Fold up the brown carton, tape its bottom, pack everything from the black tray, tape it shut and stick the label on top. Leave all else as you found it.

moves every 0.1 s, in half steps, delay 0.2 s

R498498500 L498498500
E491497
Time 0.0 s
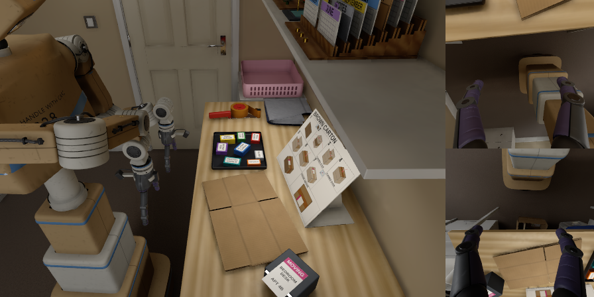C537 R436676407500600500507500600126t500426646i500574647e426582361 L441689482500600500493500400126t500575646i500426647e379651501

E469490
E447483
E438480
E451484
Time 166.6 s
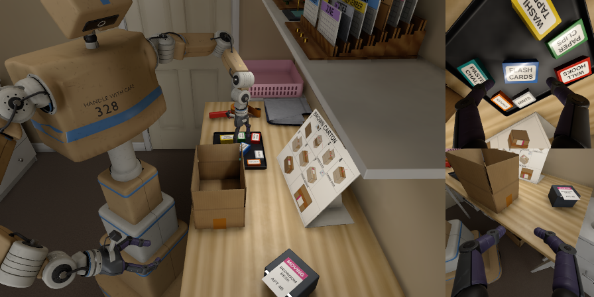C537 R444680364570551550558500418050t500467646i500533646e346628352 L519706532504600497557500582094t500556646i500446647e496600571

L498538501
L498526501
L498516501
hold
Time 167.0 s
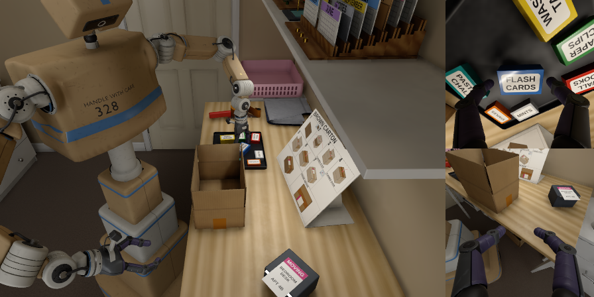C537 R444680364570551550558500418050t500467646i500533646e346628352 L519714532505600497557500582094t500556646i500446647e497604568

L497500499
hold
hold
Lt500493500i500504500
hold
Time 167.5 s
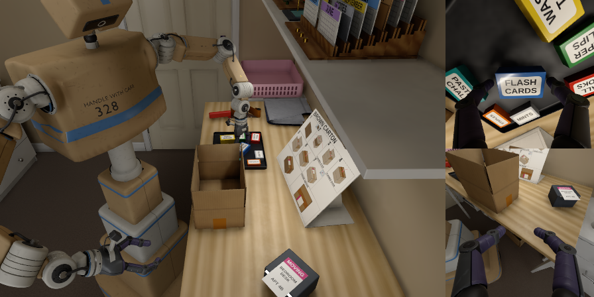C537 R444680364570551550558500418050t500467646i500533646e346628352 L519715532505600496557500582094t500556646i500446647e497604567

hold
Lt500499500i500504500
Li500504500
Lt500499500i500504500
Lt500497500i500504500
Lt500497500i500504500
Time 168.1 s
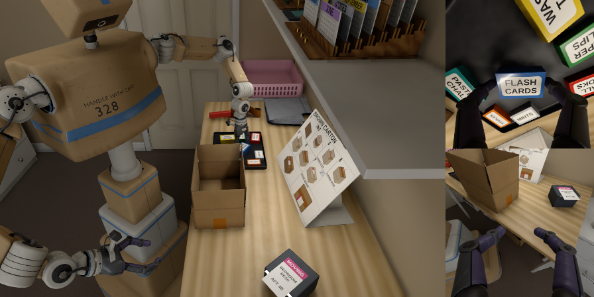C537 R444680364570551550558500418050t500467646i500533646e346628352 L519715532505600496557500582080t500549646i500453647e497604567

Lt500497500i500504500
Lt500502500i500504500
Lt500498500i500505500
Lt500492500i500512499
Lt500485499i500518498
Li500519498
Lt500484498i500521497
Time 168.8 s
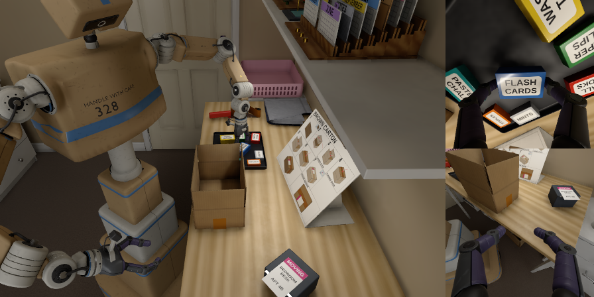C537 R444680364570551550558500418050t500467646i500533646e346628352 L519715532505600496557500582072t500546646i500457647e497604567

Li500522497
hold
L498496501
hold
L498494501
L496482501500502500500
L493460500500504500500
L483432497496514501500
L467404494489530502500
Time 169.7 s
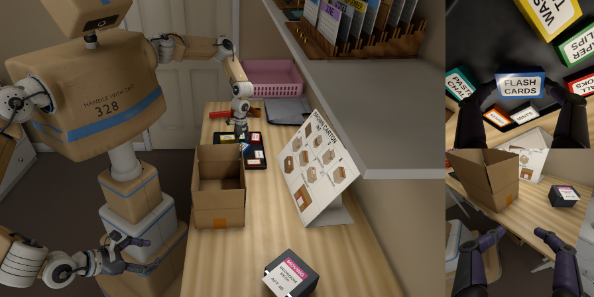C537 R444680364570551550558500418050t500467646i500533646e346628352 L518713532505600496557500582072t500546646i500457647e496602569

L452388489476542504500
L444382482461546507500
L446382471448540509500
L452382455437530511500
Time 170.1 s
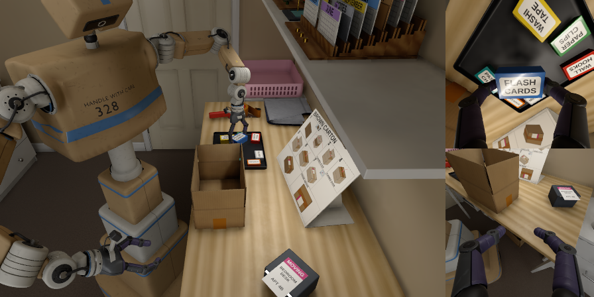C537 R444680364570550550558500418050t500467646i500533646e346628352 L511693530501599484574510566072t500546646i500457647e485592583

L459388436433522512500e438488537
L463400418433518512500e463500523
L467414399437514514500e493504505
L468432386446514513500e523508487
